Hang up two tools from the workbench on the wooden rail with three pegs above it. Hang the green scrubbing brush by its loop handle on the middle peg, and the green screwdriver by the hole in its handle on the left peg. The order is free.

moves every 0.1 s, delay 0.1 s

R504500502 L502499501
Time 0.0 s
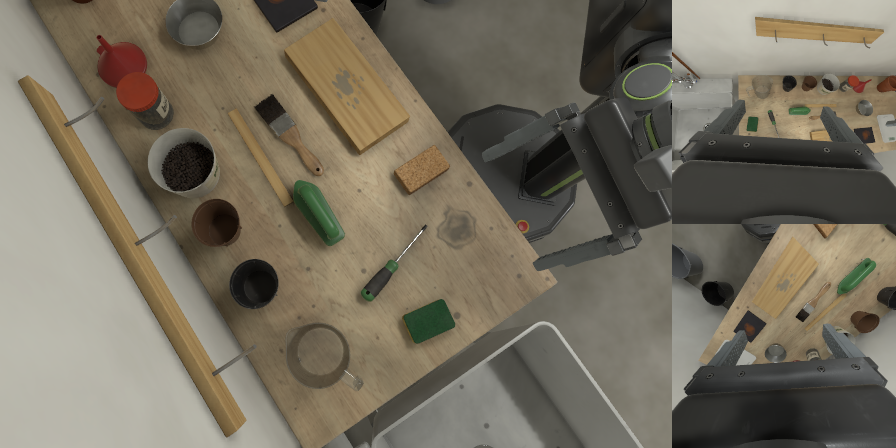C579 R495678384500600500480500402110e558649411 L542631277435573480459489591110e620637250

L501500502
R505500502e500503500 L498502505501502499500
Re498507502 L494507511502506498500
L488513517504509497500
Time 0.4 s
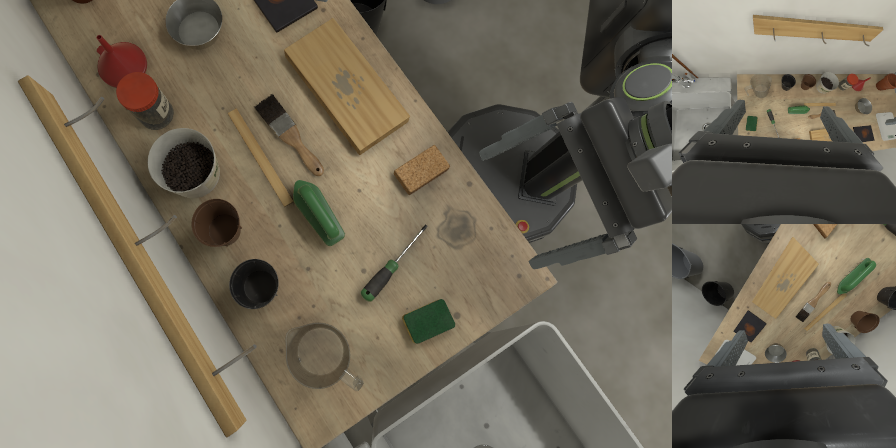C579 R495677384500600500480500402110e559648411 L541632278435574482461488591110e619637250

L483519523506512496500
L481525529508515494500
L481529536511518493500
L481532542514520493500e473516495
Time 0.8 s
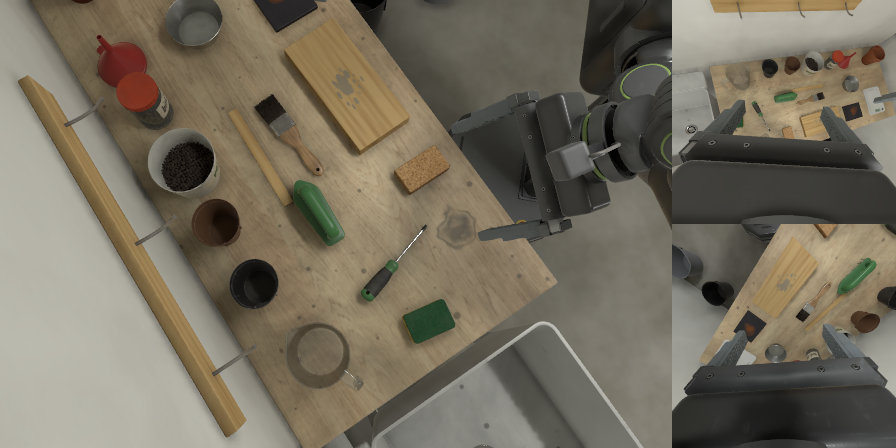C579 R495678384500600500480500402110e559648411 L533641289440580503479481596110e612640249

R505500503e499504501 L483535548518521492500e471520495
L487536552522521491500e468526494
L490535555526521491500e467533494
Re500501499 L494532555530520490500e468539495
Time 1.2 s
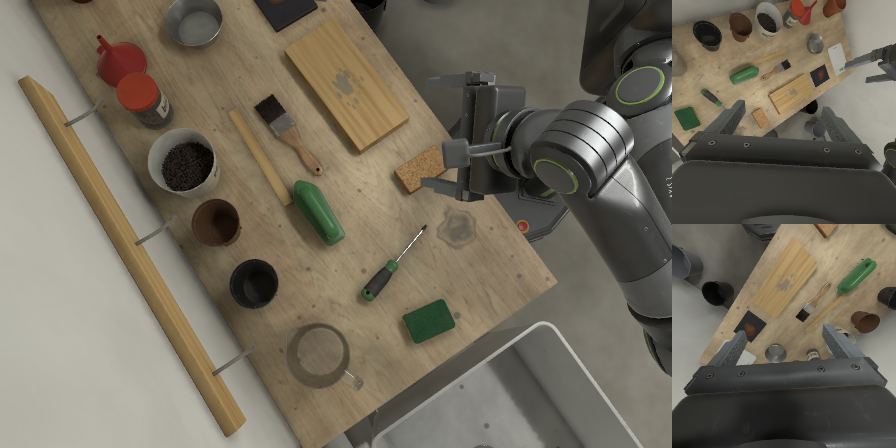C579 R495678384500600500480500402110e558649411 L526657310458580543505455589110e600648246

L498526554534517490500e470545495
L499518551538513490500
L497509545543508489500
L492499534545502489500
